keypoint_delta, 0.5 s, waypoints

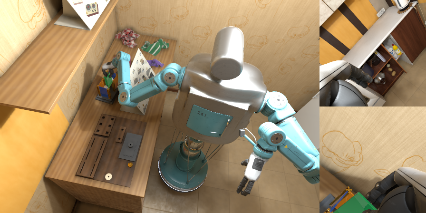R -287 1038 976, -7 100 2, -96 -7 26, 0, tips 15 39 124, 24 54 125, 7 53 125. L 383 798 233, 0 100 0, 33 0 94, 96, tips 15 12 123, 21 -106 124, 4 -106 125. Base. Camera 1271, 5 82 58, 100 -7 0

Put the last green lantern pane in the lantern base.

R494553502517500495508502497t501511496i499496499m499494497 L500500500 B500500500
